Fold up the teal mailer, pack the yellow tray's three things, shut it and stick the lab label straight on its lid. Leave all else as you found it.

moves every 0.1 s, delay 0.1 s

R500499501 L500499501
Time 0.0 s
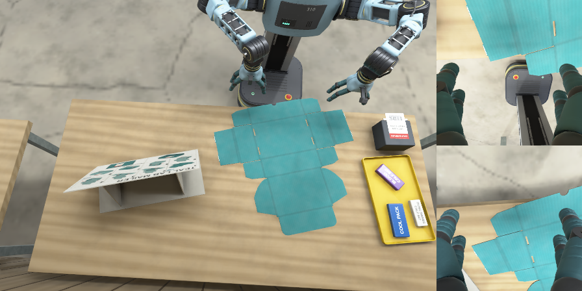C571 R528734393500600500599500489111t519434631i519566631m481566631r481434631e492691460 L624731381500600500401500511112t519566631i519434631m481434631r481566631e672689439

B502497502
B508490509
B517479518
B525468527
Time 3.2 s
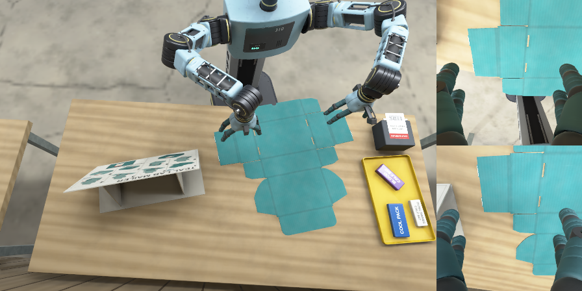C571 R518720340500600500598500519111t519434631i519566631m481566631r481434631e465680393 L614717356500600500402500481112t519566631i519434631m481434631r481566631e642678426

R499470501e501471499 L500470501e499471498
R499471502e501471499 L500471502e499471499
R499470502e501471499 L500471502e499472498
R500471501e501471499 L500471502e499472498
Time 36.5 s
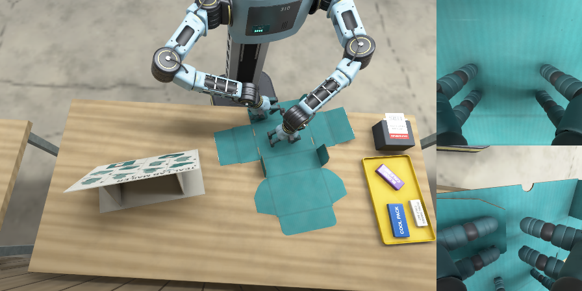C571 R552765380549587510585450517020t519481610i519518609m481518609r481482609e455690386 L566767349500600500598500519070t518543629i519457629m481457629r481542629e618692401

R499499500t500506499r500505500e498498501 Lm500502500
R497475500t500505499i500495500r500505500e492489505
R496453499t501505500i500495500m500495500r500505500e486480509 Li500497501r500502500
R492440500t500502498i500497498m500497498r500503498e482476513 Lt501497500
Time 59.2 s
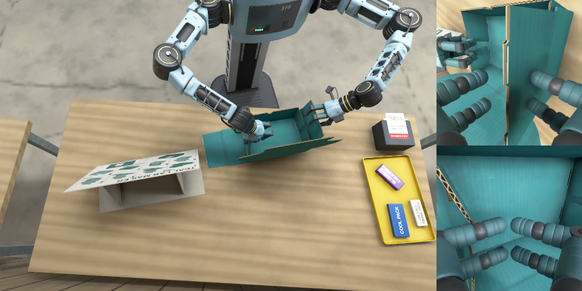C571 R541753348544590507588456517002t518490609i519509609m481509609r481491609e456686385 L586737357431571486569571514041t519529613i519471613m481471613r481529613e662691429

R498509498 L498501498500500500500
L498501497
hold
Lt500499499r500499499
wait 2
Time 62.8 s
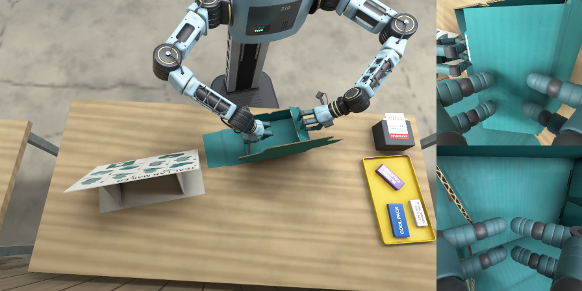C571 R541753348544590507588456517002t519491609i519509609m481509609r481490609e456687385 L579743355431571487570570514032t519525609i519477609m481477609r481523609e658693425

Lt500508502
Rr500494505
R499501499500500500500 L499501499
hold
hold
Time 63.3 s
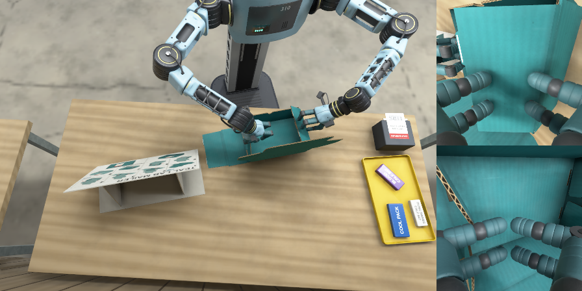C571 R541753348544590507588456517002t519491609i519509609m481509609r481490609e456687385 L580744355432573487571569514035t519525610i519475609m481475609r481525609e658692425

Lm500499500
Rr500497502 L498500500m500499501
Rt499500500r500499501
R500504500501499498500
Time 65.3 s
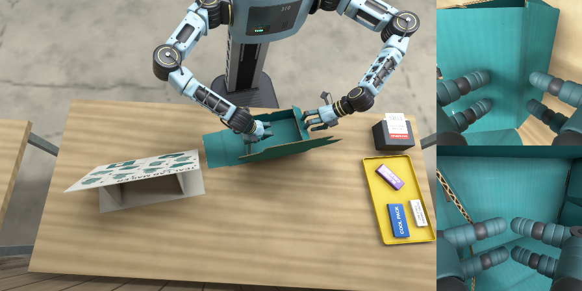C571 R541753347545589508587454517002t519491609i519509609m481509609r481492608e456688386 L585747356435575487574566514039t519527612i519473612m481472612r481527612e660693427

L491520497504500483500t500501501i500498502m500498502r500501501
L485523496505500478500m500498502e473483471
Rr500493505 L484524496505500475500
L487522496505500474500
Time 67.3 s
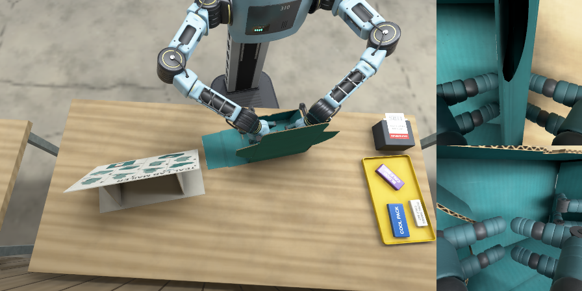C571 R547755349547588509586452517003t518490610i519509609m481509609r481487611e459689383 L584769355488599497597512520019t519519608i519484606m481484606r481519607e638686408

Rr500501499 Lt500500501i500497501m500497501r500499500
Rr500501499 Lt500501501i500497502r500500501
Rr500501499 Li500497501m500497501r500500501
Rr500501499 Lr500500501
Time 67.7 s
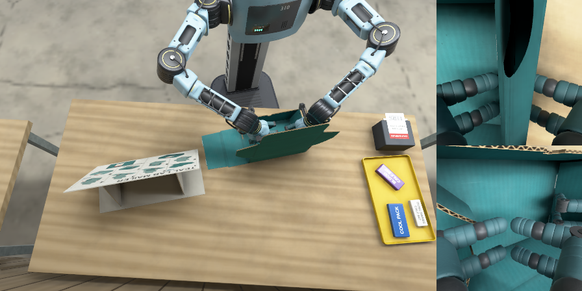C571 R547755349547588509586452517002t519491609i519509609m481509609r481489610e459689383 L584770355489599497597512520022t519520608i519482607m481482607r481519607e638686408

Li500498501m500498501r500500501
hold
L500513501500500500500
Rt500498501 L500507500500500497500
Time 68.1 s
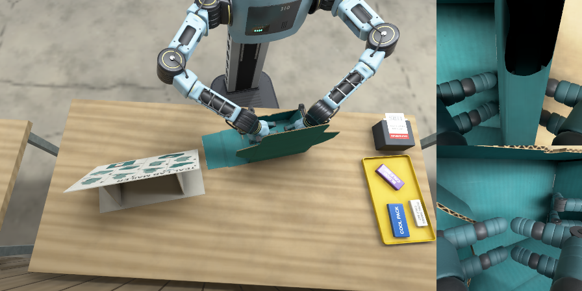C571 R547755349547588510586452517002t519491609i519509609m481509609r481491609e459689383 L583771355489599498597511520025t519521609i519480608m481480608r481521608e637687408

Rr500500501 L500502500501500494500t500498499i500503498m500502499r500496498
L500499500501500494500t500493496i500509494m500509495r500489494
L501498501t500489493i500515490m500515490r500483489
Rt499500500r500498502 L502498502500500501500t500490493i500515490m500515490r500484489
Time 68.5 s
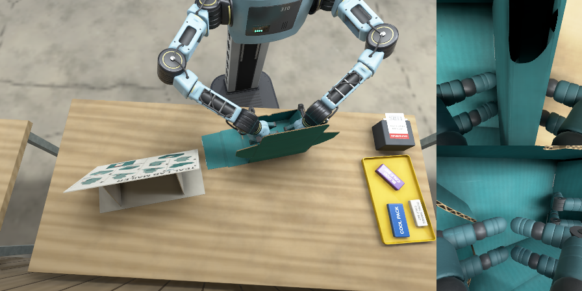C571 R547755348547588510586452517003t519490609i519509609m481509609r481492608e459689383 L584770355494600499598506520022t519519608i519481607m481481607r481519608e635686407

L503498503499500505500t500489494i500515490m500516490r500484489
L503498503498500509500i500512492m500513491r500484488
Rr500497502 L503499502498500510500t500491494i500510493m500510493
Rt500501499r500497502 L502499501498500508500t500491495i500509496m500509495r500485489
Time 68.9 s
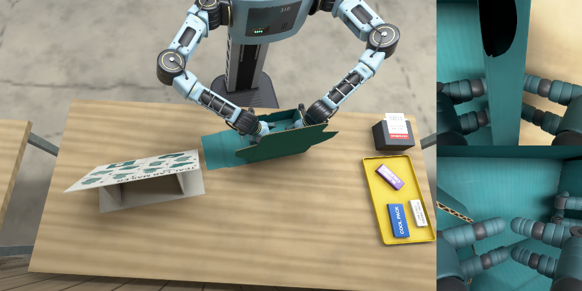C571 R547756348547588510586452517003t518490610i519509609m481509609r481492608e459689384 L584770355492600499598508520005t519512606i519491603m481491604r481512606e637686408

L502499501499500503500i500510495m500510495
L502499501501500495500m500510494
L501499501502500487500i500511493m500511492
Rr500497502 L501499501503500483500i500511492e472490487
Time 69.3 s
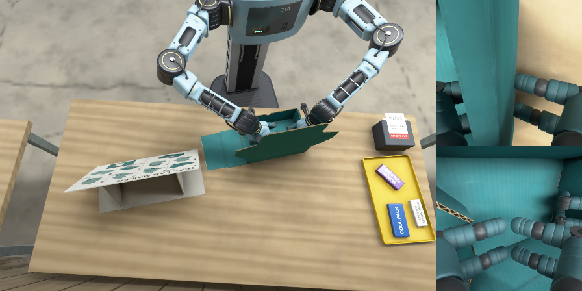C571 R547756348547588510586452517002t518490609i519509609m481509609r481491609e459689384 L585770355486599497597514520004t519510606i519490605m481490605r481510607e640686409

L501500501503500483500t500494496i500510494m500510493r500488490
L501502501502500488500t500495496i500507496m500507495r500490491
R500502500t500500501 L501504501t500496497i500505498m500506497r500491492
L501506501t500497497i500504499m500504498r500492493
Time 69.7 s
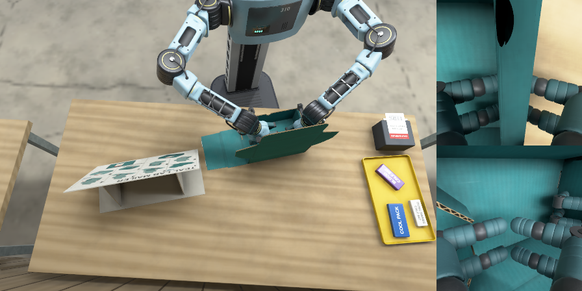C571 R547756348547588510586452517002t518491609i519509609m481509609r481491609e459689384 L586770356503600501598497521004t519511607i519491605m481491605r481510608e633684406

L500508501t500498498i500502499m500503499r500495496
L500510501t500499500i500501500m500501500r500499499
L500511501500500500500t500501500i500499500m500499500r500501500
Rt501500500 L500512501500500501500t500503500i500497500m500497500r500503500
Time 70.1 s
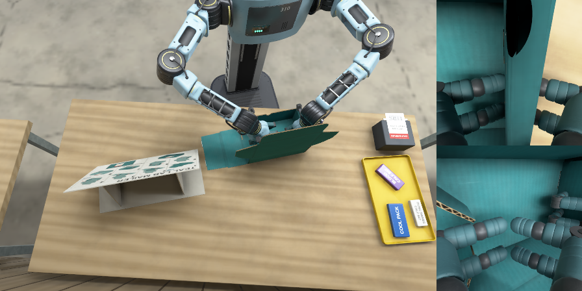C571 R547756348547588509586452517002t518491609i519509609m481509609r481490609e459689384 L586770356505600501598495521005t519511607i519490605m481490605r481511608e631684405

L500513501500500502500
L501513501
Rr500499501 L501512501
L501508501500500501500
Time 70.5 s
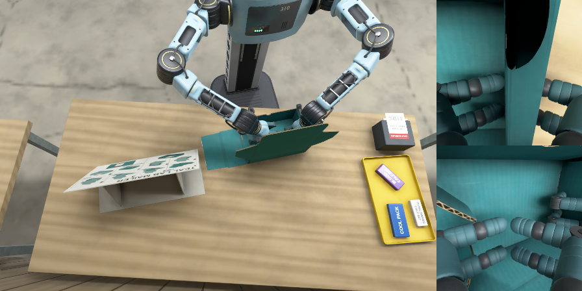C571 R547756349547588510586452517002t519491609i519509609m481509609r481489610e459689383 L585770355503600500598497521010t519514607i519488605m481488605r481514608e632685405

Rt500499500 L501505501500500502500
Rr500500501
Li500501500
hold
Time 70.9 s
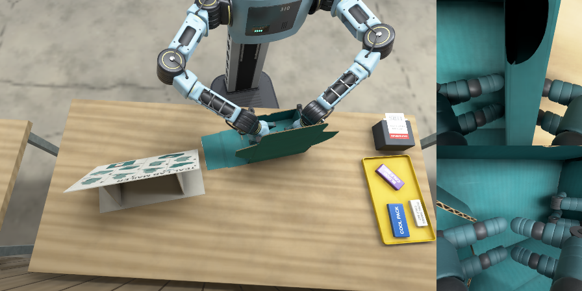C571 R547756348547588510586452517002t519490609i519509609m481509609r481490609e459689383 L585770355502600500598498521011t519514607i519487605m481487605r481514608e633685406

hold
R496495497500499499500 L500504501t500497502i500501504m500502504r500496501
R492488495500498499500t499500500r500498501 L500502501500500501500
R490481494 L499500501500500502500t500501501i500502503r500501501
R489477496t500494500i500506500m500506500r500493500 L499499501i500504501m500504501
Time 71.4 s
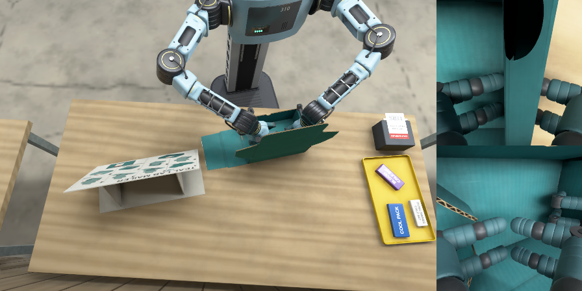C571 R546755348547588510586452518002t519490609i519509609m481509609r481490610e458689384 L585770355502600500598498521008t519513609i519488608m481488608r481513609e633685406

R489479497t500492500i500509500m500509500r500492499e494490504 L504499501t500502500i500504501m500505500
R488483497500500501500 L513500501i500505500m500505500
R488487496 L526500502500500500500t500497498i500503497m500503497r500495497
R488490494500500502500 L539500503500500499500t500492495i500509492m500509492r500487492e521498511
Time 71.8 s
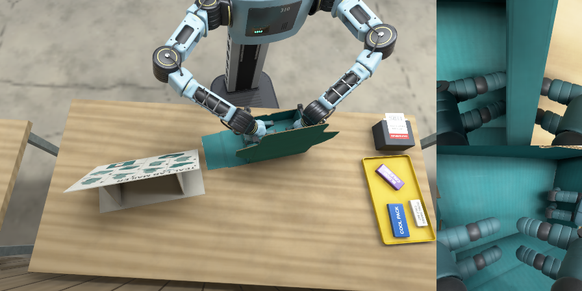C571 R543749346548587510585451519016t519483609i519516609m481516609r481483609e456687385 L586770355500600500598500521007t519515609i519492610m481492610r481515609e634684407

R488492491500500502500 L549500504t500488491i500514486m500514486r500482486e525497514
R488493490500500503500 L554499505501500498500t500488491i500515485m500516484r500483485e527497517
R487494490499500503500 L555499505r500484486e527499518
R486495490499500503500 L552500505t500490492i500514486m500515485e524500517
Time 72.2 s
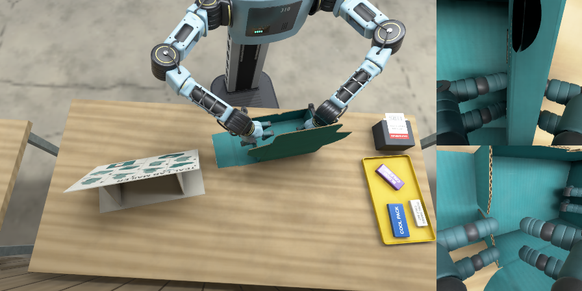C571 R539746343546588510586453518019t519482609i519518609m481518609r481482609e455685386 L599770356501600500598499521003t519512608i519493608m481492608r481512608e642683411

R485496491499500503500 L543500504
R484498492499500504500 L533500503500500499500t500492494i500511490m500512489r500488490
R483500494 L520498502t500497498i500504497m500504497r500495497
R482502495499500504500 L510496501500500500500t500501500i500499500m500499500r500501500
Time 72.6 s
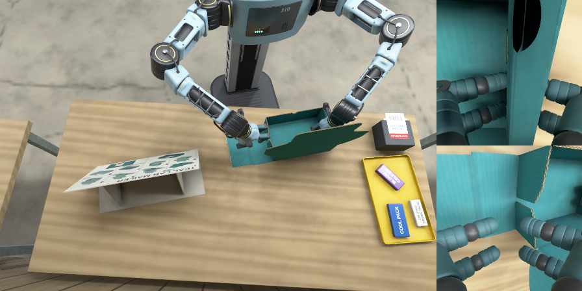C571 R534745340543590510588456519019t519482609i519518609m481518609r481482609e455685386 L613770357502600501598498521003t519512608i519493608m481492608r481512608e649683416

R481507497 L502495501499500502500t500503500i500497500m500497500r500503500
R480511497499500503500 L499495501t500505499i500495499m500496499r500505499
R479517497499500503500 L498496501t500514503i500481502m500481501r500515502
R479520497499500504500 Lt500526515i500472512m500470511r500524513
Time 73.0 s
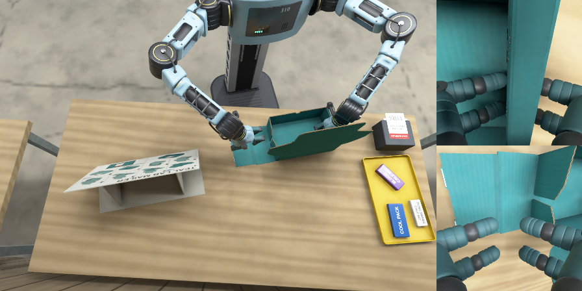C571 R529746339540591509589459519019t519482609i519518609m481518609r481482609e453685387 L615769357501600500598499521010t519516608i519489608m481489609r481515609e651683418

R480523497 L498499500t500518512i500478511m500477511r500519511
R481524497499500504500 Lt500510508i500484510m500485510r500514510
R484526497499500504500e501505499 Lt500503502r500506504
R486528498499500504500 L499500501501500499500
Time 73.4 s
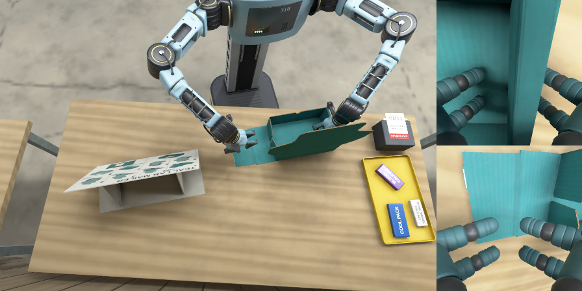C571 R523753337537593508591462519019t519482609i519518609m481518609r481482609e451687388 L615769357501600500598500521057t519537621i519465619m481463619r481536620e651683418

R488531499499500505500 Li500499501
R490533499499500505500 L499499501
R492531500 L499499501500500499500
R495526500499500503500 L499499501500500498500
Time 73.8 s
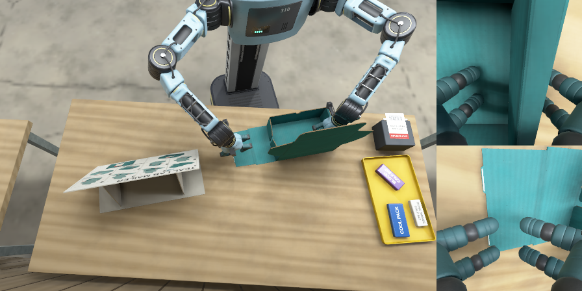C571 R518762336533594508592467520019t519482609i519518609m481518609r481482609e452689388 L614769357501600501598499521062t519539622i519461622m481461622r481539622e650683417

R497521501
R499516501
R500513501
R500510501 L500500501
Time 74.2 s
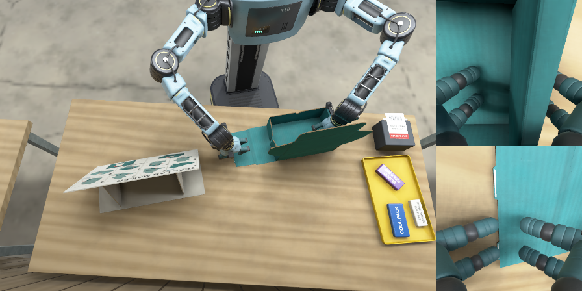C571 R517770336530595507593469520019t519482609i519518609m481518609r481482609e453692387 L614768357503600501598497521062t519539622i519461622m481461622r481539622e649683417

R500508501 L500502501
R500507501 L500504501
R500506501 L500506501
R501506501t500499501 L500507501
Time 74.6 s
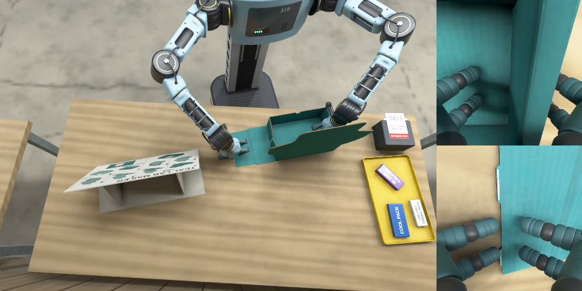C571 R517772336530595507593469520018t519483608i519518609m481518609r481483608e453693387 L614769357503600501598497521062t519539622i519461622m481461622r481539622e649683417

Rt500498502r500499502
L501507501
Rt500497503r500498503
hold
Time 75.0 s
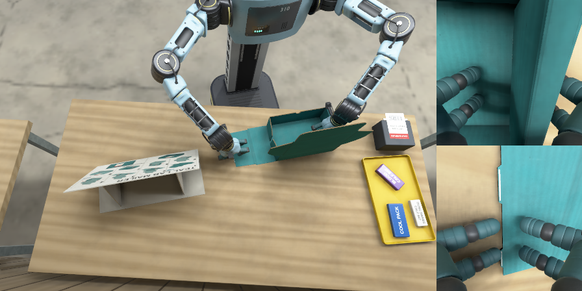C571 R517772336530595506593470520018t519484607i519518609m481518609r481483607e454694387 L614769357502600500598498521061t519539622i519462621m481462621r481539622e649684417

Rt500496503r500497504 L501506501501500498500i500498501
hold
R501505502t500495504r500496504 Li500498502m500498501
R500505505501501499500r500496504
R500504508501502499500 Li500497502m500498502
R503504510t500495504r500496504
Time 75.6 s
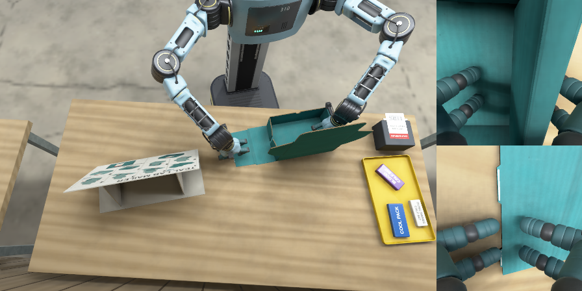C571 R517772336530595506593470520018t519483608i519518609m481518609r481483608e453694387 L614769357502600500598499521061t519539622i519462621m481462621r481539622e650684417

R505504509r500495504
R508504507t500495504r500495504 Lm500498502
R508504505t500495504r500495504e504498497 Li500497502
R508501504
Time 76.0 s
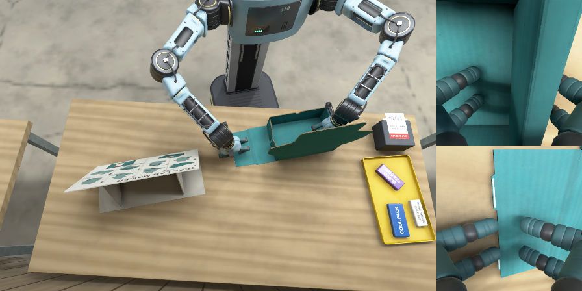C571 R518772338530595506593469519020t518482609i519518609m481518609r481482609e453693387 L614769357501600500598499521061t519539622i519462621m481462622r481539622e650684417

R506498503
R506493503t500497503 Li500496502
R506488503t500499502r500499502 Lm500496501
R507482503t500501501r500501501 Li500495502
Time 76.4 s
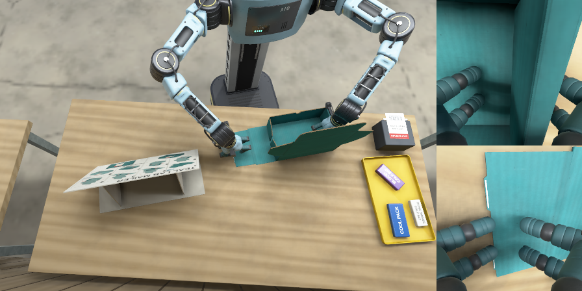C571 R519771338530595506593469519023t518478611i519518609m481518609r481478611e453692387 L614769357501600500598499521061t519539622i519462622m481462622r481539622e650684417

R508477502r500503500
R511474503t500500499i500494497m500494497r500502498
R515473503t500502497i500491495m500492495r500506495 Li500494502
R519474504t500500498i500496498m500496498r500502497 Lm500495502
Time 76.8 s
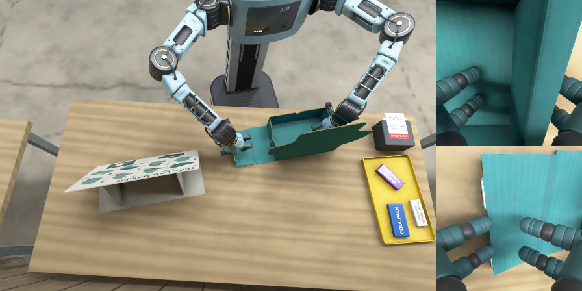C571 R520765339530595506593469518024t518476613i519517609m481517609r481476613e452690387 L614769357502600500598498521061t519539622i519462622m481462622r481539622e650684417

R522476505t500500499r500502498
R527478506i500502501m500502501
R529481506e514489493 Li500493502
R525487505 Lm500494501
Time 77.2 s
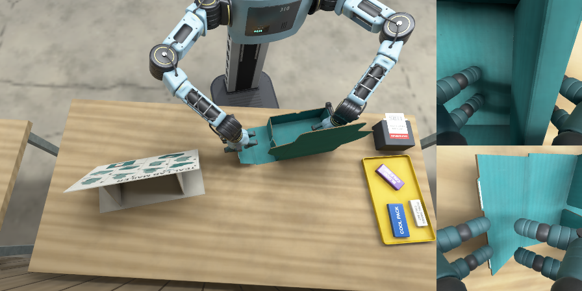C571 R524758340530595506593469518022t518474611i519512606m481513606r481474611e454687387 L614769357502600500598498521061t519539622i519462622m481462622r481539622e650684417

R516494504t500503498m500499500r500506497
R501496501 Lm500494501
R488495498t500503499i500499500r500505498 Li500493501
R476497496501500494500t500500501i500503502m500503502r500502501
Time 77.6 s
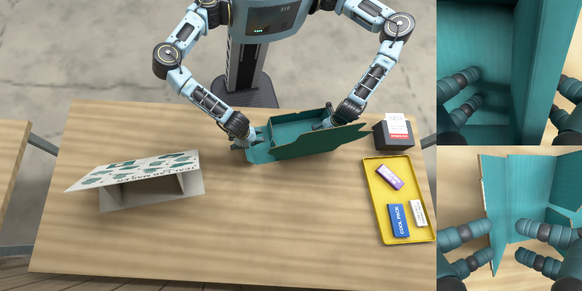C571 R530753341530595506594470518021t518476609i519513607m481513606r481477609e456685385 L614769357501600500598499521062t519539622i519461622m481461622r481539622e650684417

R470502494502500490500t500497503i500510505m500510505r500496503
R471512495503500486500t500494504i500515506m500515506r500492504
R477520496503500486500
R484524497502500487500
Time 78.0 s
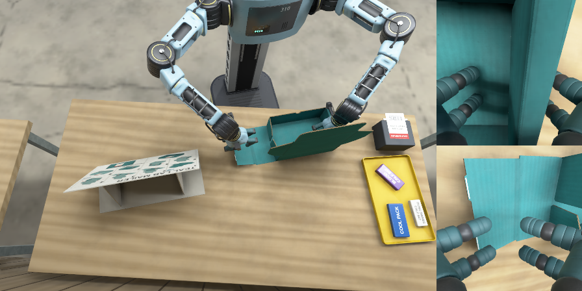C571 R523753339537592508591462518030t518474612i519521611m481521610r481476611e450687389 L614769357501600500598499521063t519539622i519460622m481460622r481539622e650684417

R490525499502500490500r500498501
R494519499 Li500495502
Lm500496501
hold
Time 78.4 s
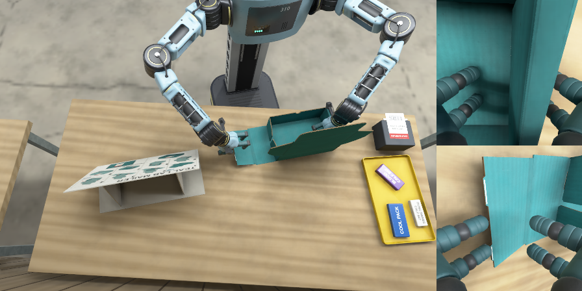C571 R519760339548587510585451517040t518472613i519528613m481528613r481472613e447693391 L614769357501600500598499521062t519539622i519461622m481460622r481539622e650684417

Lm500496501
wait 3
R501500500
R502499501
Lm500496502
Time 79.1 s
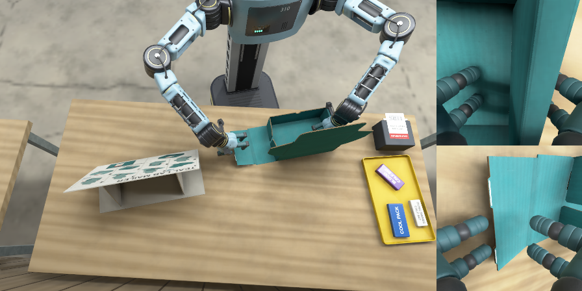C571 R518762339549587510585450517040t518472613i519528613m481528613r481471613e446694391 L614769357501600500598499521062t519539622i519461622m481461622r481539622e650684417

hold
hold
Lm500496501
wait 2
R502511500500500499500
R506520501e505506497
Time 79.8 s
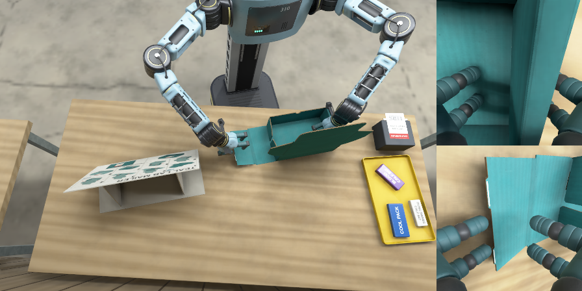C571 R519761339549587510585450517040t518472613i519528613m481528613r481471613e447694391 L614769357501600500598499521062t519539622i519461622m481461622r481539622e650684417

R516521503500501498500e510506492
R527514505500501497500
R535504507501500493500
R538495507502500489500
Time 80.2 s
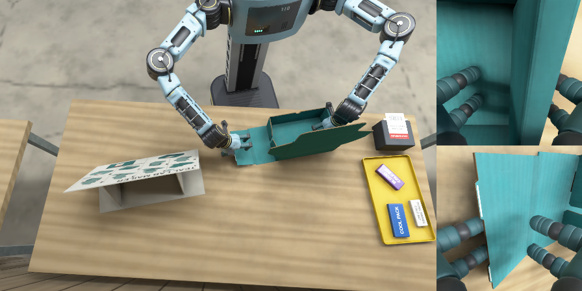C571 R524767340551585510584448516040t518472613i519528613m481528613r481471613e449695390 L614769357501600500598499521062t519539622i519461622m481461622r481539622e650683417

R536487507502500486500
R532479506503500485500
R528469505502500487500
R527462505502500491500e501492499
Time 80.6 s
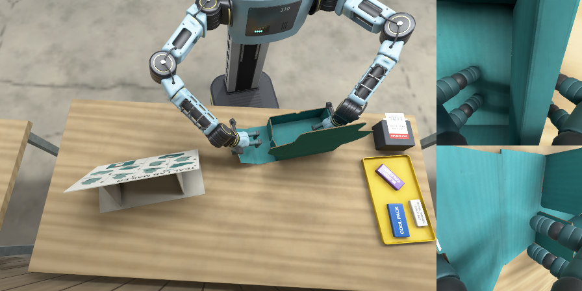C571 R534763342562578512576437515041t519471613i519528613m481528613r481471613e451697389 L614769357501600500598499521062t519539622i519461622m481461622r481539622e650684417

R528459506e504486497 Li500494501m500496501
R531457506e509482493
R535457507500500498500 Li500493501
R538456507500500497500
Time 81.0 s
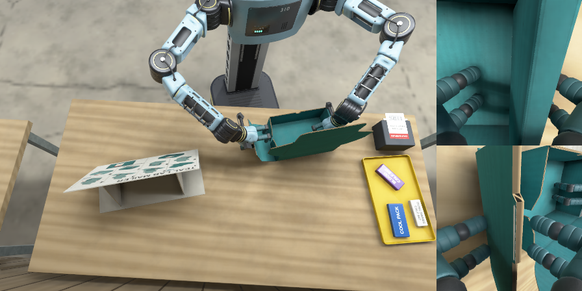C571 R543750343566574513573433514041t519471613i519528613m481528613r481471613e452694388 L614769357501600500598499521062t519539622i519461622m481461622r481539622e650684417

R541457508501500495500t500501499
R543460508501500493500t500501500r500501500
R543470509502500491500t500504499i500495498m500495498r500506498e519494490
R540481508502500490500
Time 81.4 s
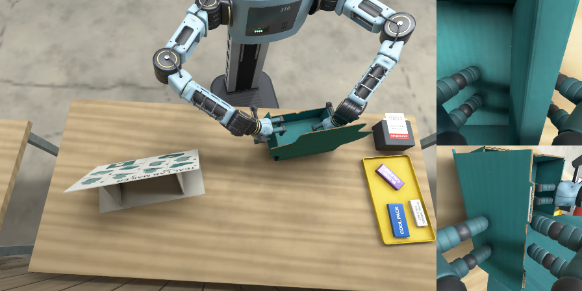C571 R555737346570571513569429513040t519472613i519528613m481528613r481471613e456690385 L614769357501600500598499521062t519539622i519461622m481461622r481539622e650684417

R534494507502500489500t500503499i500495498m500495498 Li500494502
R529504505502500488500t500503498i500496498m500496498r500504498
R523511504502500489500t500503498i500496498m500496498r500504498
R518514503502500491500t500499498i500503499m500503499r500497499
